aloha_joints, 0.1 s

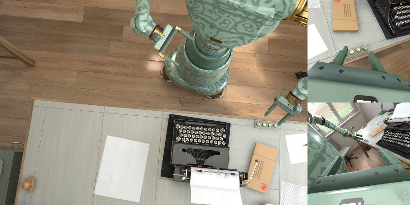R joints -14 30 3 138 -109 84 -66, 275 -112 283, 12 96 -26, 95 -19 -27, 110. L joints -20 81 -33 114 133 24 103, 344 402 73, 71 -17 -69, -24 -97 0, 63. Torso joints 376. Base. Camera 709 -72 1384, -16 -7 -98, -38 92 0
[-0.357, 1.417, -0.580, 1.982, 2.330, 0.426, 1.792, 0.58, -0.243, 0.529, 0.051, 2.411, -1.894, 1.468, -1.150, 1.00, 0.376, 0.000, 0.000, 0.000]

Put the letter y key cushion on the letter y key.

[-0.409, 1.322, -0.437, 1.849, 2.214, 0.175, 1.914, 0.43, -0.245, 0.529, 0.052, 2.413, -1.894, 1.468, -1.150, 1.00, 0.376, 0.000, 0.000, 0.000]
